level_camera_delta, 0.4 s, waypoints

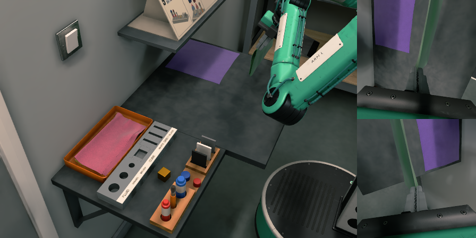R 403 744 1333, -35 92 20, -80 -40 44, 2. L 312 742 1161, -35 92 20, 80 40 -44, 2. Base. Camera 947, 1 69 72, 100 -2 0

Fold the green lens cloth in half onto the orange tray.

R497460503506500510498 L496459501505499511498
